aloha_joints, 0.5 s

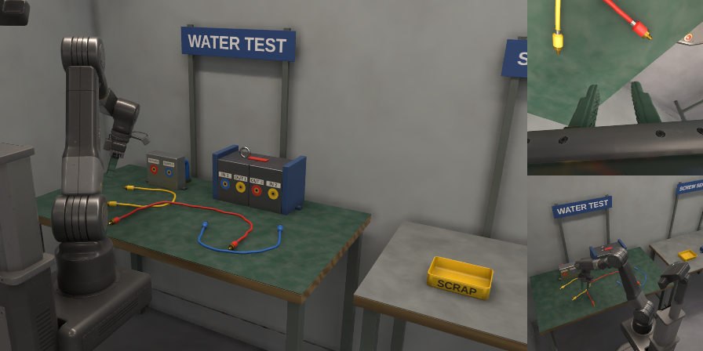R joints -31 35 78 19 71 -106, 480 266 171, -21 24 -95, -76 -65 1, 38. Torso joints 433. Base. Camera -797 -866 712, 87 37 -32, 40 -92 2
[-0.546, 0.614, 1.367, 0.340, 1.237, -1.855, 0.35, 0.433, 0.000, 0.000, 0.000]

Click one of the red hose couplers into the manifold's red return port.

[-0.519, 0.767, 1.306, 0.292, 1.381, -2.467, 0.35, 0.433, 0.000, 0.000, 0.000]
